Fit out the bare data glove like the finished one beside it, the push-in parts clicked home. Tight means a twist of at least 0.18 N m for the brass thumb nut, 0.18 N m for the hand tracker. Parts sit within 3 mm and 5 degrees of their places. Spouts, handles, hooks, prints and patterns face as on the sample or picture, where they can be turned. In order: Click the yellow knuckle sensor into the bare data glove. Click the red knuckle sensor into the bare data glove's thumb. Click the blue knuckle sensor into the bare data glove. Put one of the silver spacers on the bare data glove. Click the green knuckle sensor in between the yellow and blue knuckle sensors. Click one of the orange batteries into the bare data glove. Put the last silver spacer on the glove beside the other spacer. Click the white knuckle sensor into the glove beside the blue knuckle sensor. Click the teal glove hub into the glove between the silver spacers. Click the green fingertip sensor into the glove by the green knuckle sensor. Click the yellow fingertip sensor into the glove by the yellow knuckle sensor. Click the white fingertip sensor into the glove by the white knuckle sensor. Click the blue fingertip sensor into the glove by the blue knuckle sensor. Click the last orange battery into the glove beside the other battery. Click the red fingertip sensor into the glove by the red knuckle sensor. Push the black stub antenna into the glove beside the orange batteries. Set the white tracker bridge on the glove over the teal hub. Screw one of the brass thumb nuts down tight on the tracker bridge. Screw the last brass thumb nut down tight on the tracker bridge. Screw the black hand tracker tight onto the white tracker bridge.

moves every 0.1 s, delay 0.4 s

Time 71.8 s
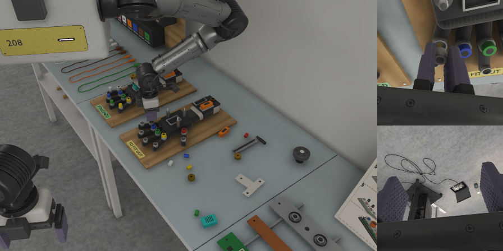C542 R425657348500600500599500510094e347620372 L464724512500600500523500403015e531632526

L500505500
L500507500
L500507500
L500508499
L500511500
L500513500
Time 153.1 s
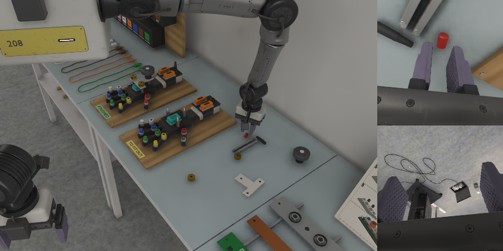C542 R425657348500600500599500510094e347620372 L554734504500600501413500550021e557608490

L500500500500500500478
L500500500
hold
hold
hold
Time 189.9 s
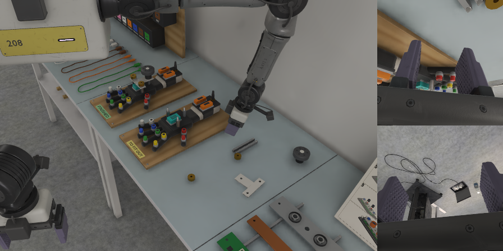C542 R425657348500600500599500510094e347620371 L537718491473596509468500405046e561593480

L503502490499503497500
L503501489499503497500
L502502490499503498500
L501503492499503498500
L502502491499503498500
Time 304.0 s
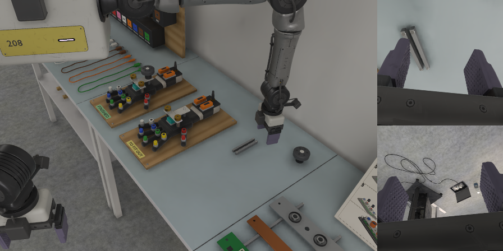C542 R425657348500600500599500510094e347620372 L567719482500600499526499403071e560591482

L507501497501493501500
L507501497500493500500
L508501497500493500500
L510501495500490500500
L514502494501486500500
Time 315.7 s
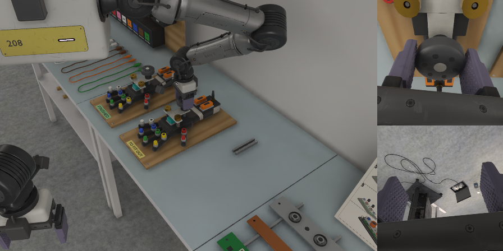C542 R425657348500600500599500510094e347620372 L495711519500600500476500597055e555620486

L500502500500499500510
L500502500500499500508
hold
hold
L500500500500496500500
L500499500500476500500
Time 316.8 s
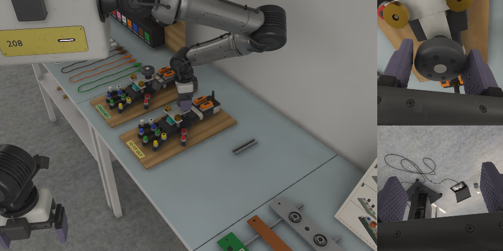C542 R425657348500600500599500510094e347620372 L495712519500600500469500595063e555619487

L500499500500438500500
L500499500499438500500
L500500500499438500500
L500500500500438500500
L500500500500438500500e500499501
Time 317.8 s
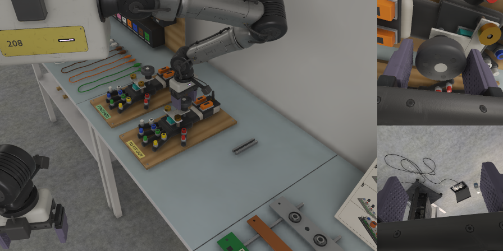C542 R425657348501600500599499510094e347620372 L495711519500600500440500420063e555616492

L500500500500438500500
L500500500500438500500
L500500500500439500500
L500500500500439500500
L501500500500438500500
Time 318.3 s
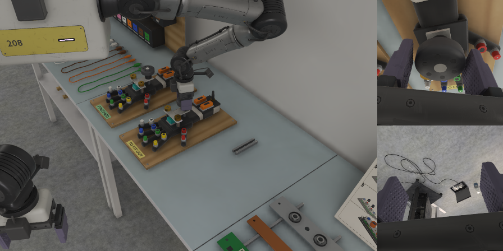C542 R425657348500600500599500510094e347620372 L495712519500600500533500406063e554615494

L501500500500438500500e500499501
L500500500500438500500
L500500499499442500500
L500500501500462500500
L500500500500484500500
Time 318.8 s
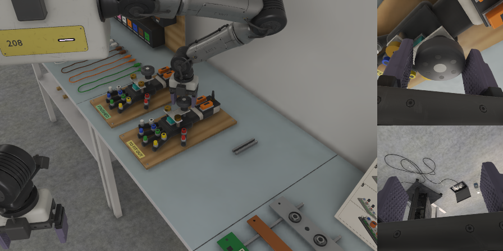C542 R425657348500600500599500510094e347620372 L495712519500600500600500496063e554613497

hold
L500500500
hold
L500500501500501500460
L500500500500501500460
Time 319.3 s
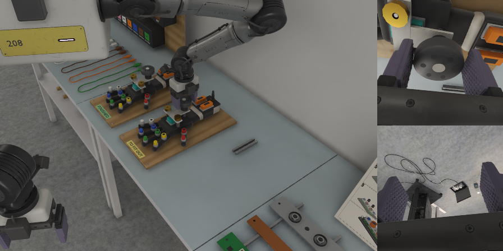C542 R425657348500600500599500510094e347620372 L495712519500600500581500559063e554613497

L500500500500500500460
hold
L501500500500500500460
L501500500500500500490
L501500500500504500490
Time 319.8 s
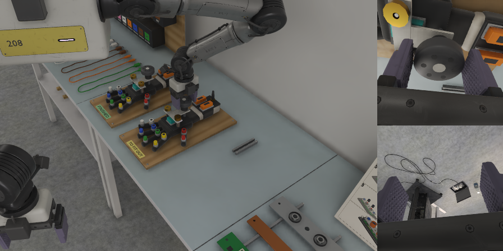C542 R425657348500600500599500510094e347620372 L495712519500600500581500558063e554613497

L501500500500524500490
L501500500500547500500
L501500500500559500500
L501500500500562500500
L501500500500562500500
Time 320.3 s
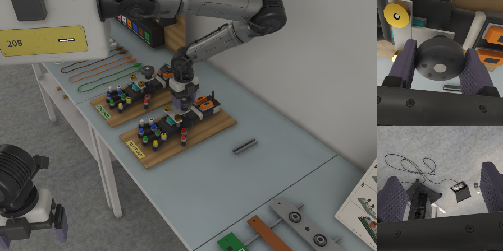C542 R425657348500600500599500510094e347620372 L495712519500600500588500548055e554613497

L501500500500562500500
L501500500500562500500e501503493
L501500500500562500500
L501500500500562500500
L501500500500562500500
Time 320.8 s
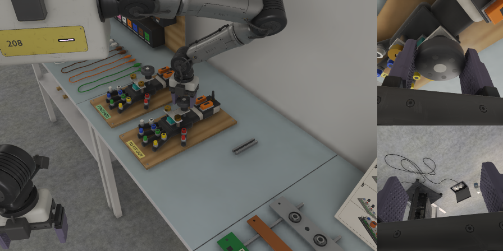C542 R425657348500600500599500510094e347620372 L495712519500600500584500446055e554614496

L501500500500562500500
L501500500500562500500
L501500500500562500500
L501500500500562500500
L501500500500562500500
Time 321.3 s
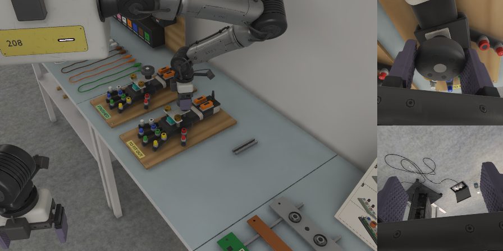C542 R425657348500600500599500510094e347620372 L495712519500600500492500400055e555615493

L501500500500562500500e500505493
L501500500500562500500
L501500500500562500500
L501500500500562500500
L501500500500562500500
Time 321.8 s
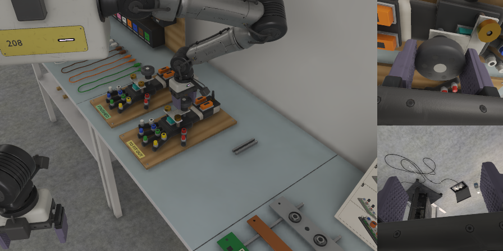C542 R425657348500600500599500510094e347620372 L495712519500600500408500461055e555617491

L501500500500562500500
L501500500500562500500
L501500500500562500500e499505492
L501500500500558500500
L501500500500538500500
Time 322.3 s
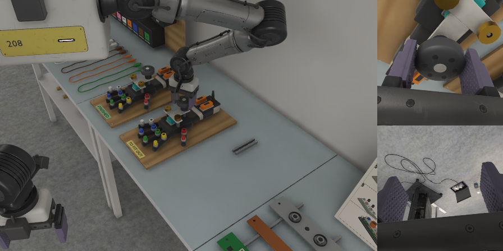C542 R425657348500600500599500510094e347620372 L495712519500600500423500564055e555618488

L501500500500516500500
hold
hold
L501500500500499500510
L501500500500499500507
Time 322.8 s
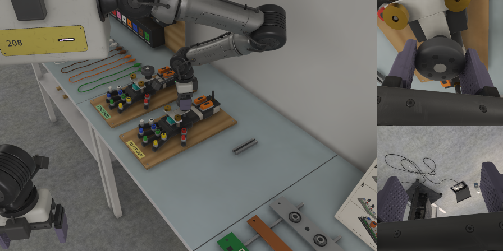C542 R425657348500600500599500510094e347620372 L495712519500600500490500600055e554620486

hold
hold
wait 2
L499500500500496500500
L499500501500476500500
L500500501500453500500
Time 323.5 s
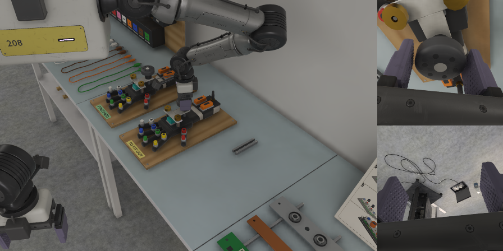C542 R425657348501600500599499510094e347620372 L496712519500600500490500600062e554620486

L500500501500440500500
L500500500500438500500
L499500500500438500500
L500500500500438500500
L500500500500438500500
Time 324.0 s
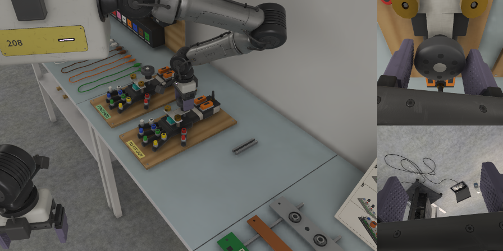C542 R425657348500600500599500510094e347620372 L495712519500600500441500580062e554619488

L500500500500438500500e500498503
L499500500500438500500
L499500500499438500500
L500500500500438500500
L500500500500438500500
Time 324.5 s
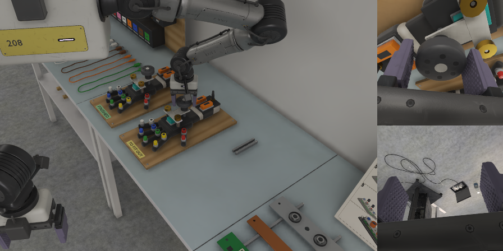C542 R425657348501600500599499510094e347620372 L495712519500600501400500495062e555617490

L500500500500438500500
L500500500500438500500
L501500500500438500500
L501500499500438500500e500499501
L500500500500438500500
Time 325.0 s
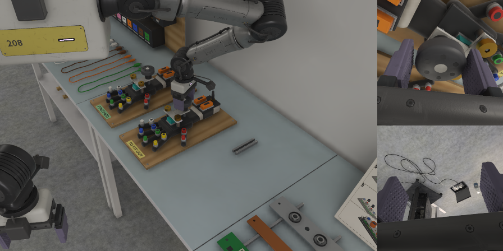C542 R425657348501600500599499510094e347620372 L495712519500600500468500405062e554616493

L500500500500438500500
L500499500500438500500
L501500500500438500500
L500500500500439500500
L500500500500438500500
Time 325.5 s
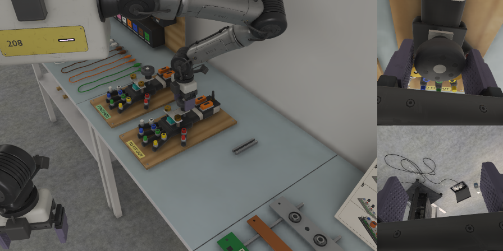C542 R425657348500600500599500510094e347620372 L495712519500600500570500428062e554615495

L500500500500438500500
L500500500500442500500
L500500500500462500500
hold
L500500500
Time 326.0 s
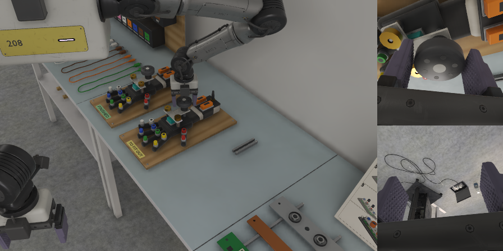C542 R425657348500600500599500510094e347620372 L495712519500600500596500529062e554613497

hold
L500500501500500500460
L500500500500500500460
L500500500500500500460
L500500500500500500460
L501500501500500500490
L501500500500500500490
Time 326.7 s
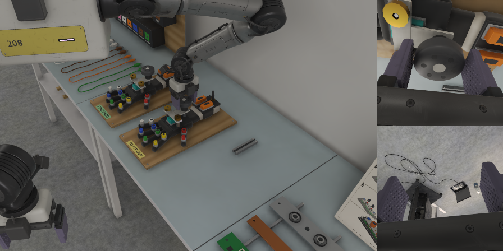C542 R425657348500600500599500510094e347620372 L495712519500600500581500559062e554613498

L501500500500504500490
L501500500500524500500
L501500500500547500500e501503494
L501500500500560500500
L501500500500562500500
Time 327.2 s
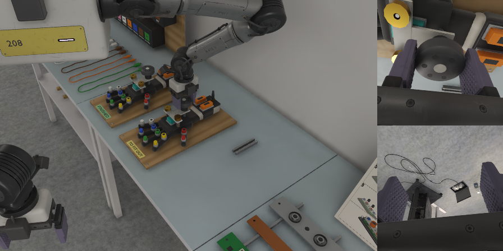C542 R425657348500600500599500510094e347620372 L495712519500600500582500557055e554613498

L501500500500562500500
L501500500500562500500
L501500500500562500500
L501500500500562500500
L501500501500562500500
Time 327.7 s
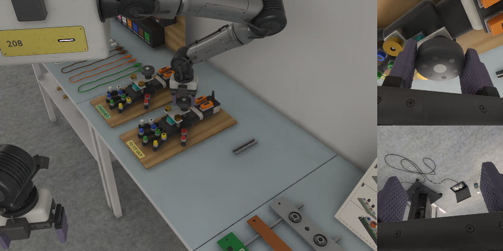C542 R425657348500600500599500510094e347620372 L495712519500600500594500466055e554614496

L501500501500562500500
L501500501500562500500e500504493
L501500501500562500500
L501500501500562500500
L501500501500562500500
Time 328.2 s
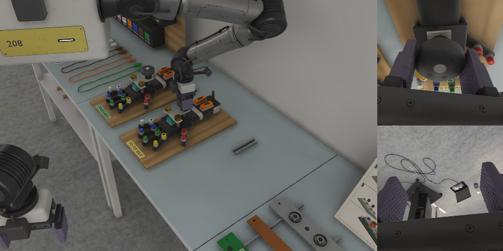C542 R425657348500600500599500510094e347620372 L495712519500600500524500403055e555615494

L501500501500562500500
L501500501500562500500
L501500501500562500500
L501500501500562500500
L501500501500562500500e500505493
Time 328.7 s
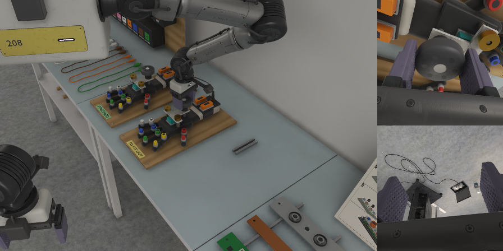C542 R425657348500600500599500510094e347620372 L495712519500600500418500443055e555616491

L501500501500562500500
L501500501500562500500
L501500501500562500500
L501500501500562500500
L501500501500558500500
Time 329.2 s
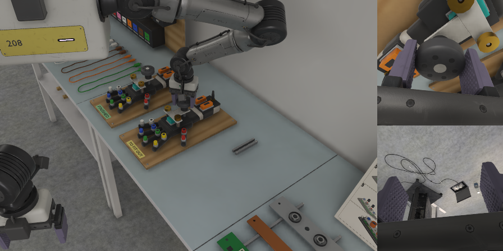C542 R425657348500600500599500510094e347620372 L495712519500600500411500546055e555618489

L501500501500538500500
hold
hold
L501500501500500500500
hold
